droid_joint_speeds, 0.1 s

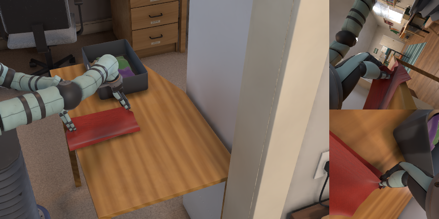R joints 100 11 -88 47 -124 80 129, 626 20 832, 26 -63 -73, 22 78 -59, 0, tips 12 40 104, 19 43 106, 2 39 105. L joints 30 34 -36 115 102 -50 -55, 396 -21 828, 23 -63 -74, 20 78 -60, 0, tips 11 -34 106, 18 -39 105, 4 -40 106. Torso joints 185. Base. Camera 282 -1249 1877, 29 72 -63, 93 -37 0

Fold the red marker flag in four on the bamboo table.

[0.00, 0.00, 0.00, 0.00, 0.00, 0.00, 0.00, 1.00, 0.000, 0.000, 0.000, 0.000, 0.000, 0.000, 0.000, 0.000, 0.000, 0.00, 0.00, 0.00, 0.00, 0.00, 0.00, 0.00, 1.00, 0.000, 0.000, 0.000, 0.000, 0.000, 0.000, 0.000, 0.000, 0.000, 0.000, 0.000, 0.000, 0.00]
